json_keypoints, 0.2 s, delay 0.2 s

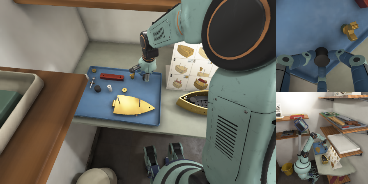R 475 110 57, 11 2 -99, 99 -7 11, 28, tips 0 -22 146, 19 11 146, -19 11 146. Base. Head -7 59. Camera 48 202 597, 51 -6 -86, -11 -99 0
{"arm": {"points": [461.7, 107.2, 176.5, 451.0, 111.6, 54.7, 498.4, 108.3, 59.8], "thumb": [0.0, -22.0, 146.3], "index": [18.6, 10.9, 145.8], "middle": [-19.2, 11.1, 146.3]}, "base": [0.0, 0.0, 0.000], "head": [-0.114, 1.029]}

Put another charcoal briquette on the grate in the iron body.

{"arm": {"points": [423.5, 80.3, 202.2, 438.3, 84.5, 82.1, 470.3, 81.6, 90.5], "thumb": [0.0, -14.4, 143.6], "index": [8.9, 5.8, 141.2], "middle": [-9.4, 5.4, 142.0]}}
